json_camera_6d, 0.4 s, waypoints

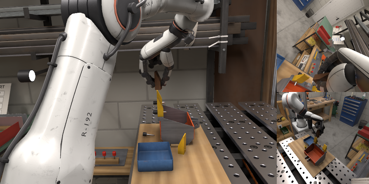R 73 -40 832, 14 80 58, -97 -2 25, 15, tips 22 48 176, 33 84 178, 8 84 178, -14 60 80, -31 60 72. Base. Camera 1373, -5 -97 -24
{"arm": {"position": [0.073, -0.040, 0.832], "rotation": [-0.212, 0.597, -0.773, -0.967, -0.017, 0.252], "gripper": 0.015, "thumb": [0.022, 0.048, 0.176], "index": [0.033, 0.084, 0.178], "middle": [0.008, 0.084, 0.178], "ring": [-0.014, 0.060, 0.080], "little": [-0.031, 0.060, 0.072]}, "base": [0.000, 0.000, 0.000]}

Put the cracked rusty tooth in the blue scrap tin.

{"arm": {"position": [0.059, 0.002, 0.757], "rotation": [-0.410, 0.591, -0.695, -0.884, -0.068, 0.463], "gripper": 0.000, "thumb": [0.024, 0.076, 0.166], "index": [0.031, 0.071, 0.173], "middle": [0.007, 0.068, 0.171], "ring": [-0.014, 0.061, 0.079], "little": [-0.031, 0.060, 0.072]}, "base": [0.000, 0.000, 0.000]}
